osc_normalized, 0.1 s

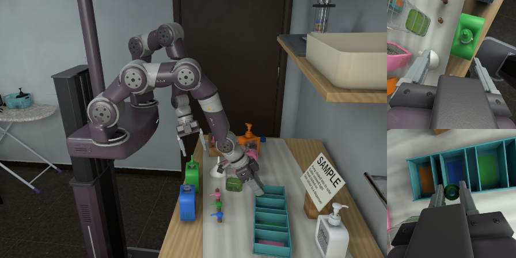R 587 -138 106, 55 2 -83, -2 -100 -3, 31. L 319 40 156, 32 -33 -89, -94 -23 -25, 80. Base. Camera 518 -1069 742, -16 90 -40, 99 17 -3

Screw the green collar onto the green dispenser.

[-0.092, 0.027, -0.047, -0.014, 0.001, -0.007, 1.00, -0.009, 0.022, -0.037, -0.129, 0.001, -0.032, -0.70, 0.000, 0.000, 0.000]
